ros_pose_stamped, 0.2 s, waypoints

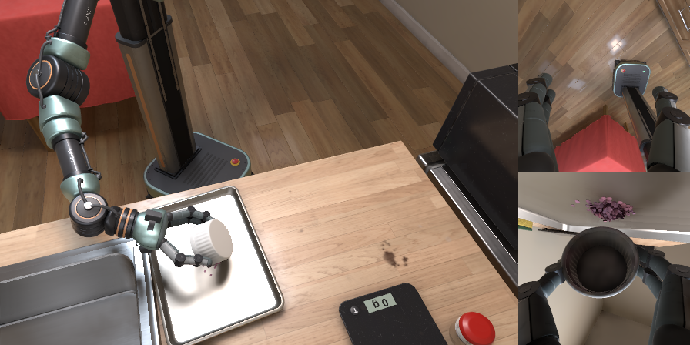R 558 -604 70, 85 40 -33, -48 86 -19, 80, tips 0 -53 146, 12 45 147, -12 44 147. L 411 360 302, 0 0 -100, 0 -100 0, 126, tips 0 75 145, 12 -74 147, -12 -74 147. Camera 836 -880 763, -30 55 -78, 88 48 -1
right_pose: {position: {x: 0.5577, y: -0.6037, z: 0.0697}, orientation: {x: -0.257, y: 0.774, z: 0.069, w: 0.575}}
right_gripper: {position: 0.0802}
right_thumb: {thumb_x: 0.0000, thumb_y: -0.0530, thumb_z: 0.1456}
right_index: {index_x: 0.0115, index_y: 0.0449, index_z: 0.1465}
right_middle: {middle_x: -0.0115, middle_y: 0.0437, middle_z: 0.1466}
left_pose: {position: {x: 0.4113, y: 0.3604, z: 0.3023}, orientation: {x: -1.000, y: 0.000, z: 0.001, w: 0.000}}
left_gripper: {position: 0.1261}
left_thumb: {thumb_x: 0.0000, thumb_y: 0.0752, thumb_z: 0.1454}
left_index: {index_x: 0.0115, index_y: -0.0741, index_z: 0.1465}
left_middle: {middle_x: -0.0115, middle_y: -0.0741, middle_z: 0.1465}

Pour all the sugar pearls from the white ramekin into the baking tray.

right_pose: {position: {x: 0.5554, y: -0.6035, z: 0.0735}, orientation: {x: -0.234, y: 0.773, z: 0.082, w: 0.584}}
right_gripper: {position: 0.0659}
right_thumb: {thumb_x: 0.0000, thumb_y: -0.0304, thumb_z: 0.1447}
right_index: {index_x: 0.0115, index_y: 0.0256, index_z: 0.1446}
right_middle: {middle_x: -0.0115, middle_y: 0.0253, middle_z: 0.1445}
left_pose: {position: {x: 0.4110, y: 0.3612, z: 0.3020}, orientation: {x: -1.000, y: 0.000, z: 0.000, w: 0.000}}
